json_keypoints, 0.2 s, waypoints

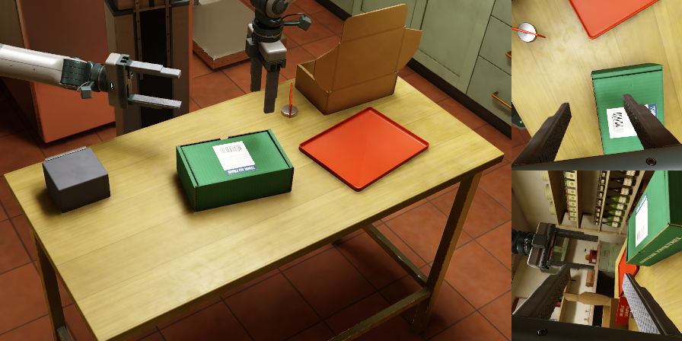R 431 -97 176, 56 83 0, 0 0 -100, 80. L 545 82 189, 0 0 -100, 100 -6 0, 80. Base. Camera 1762 -540 1148, -67 34 -66, 41 91 6
{"right": {"points": [363.3, -196.3, 176.0, 431.2, -97.3, 226.1, 430.8, -97.1, 125.8]}, "left": {"points": [544.8, 81.7, 308.8, 594.4, 78.6, 188.7, 494.7, 84.8, 188.9]}, "base": [0.0, 0.0, 0.000]}

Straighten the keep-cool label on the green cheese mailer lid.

{"done": true}
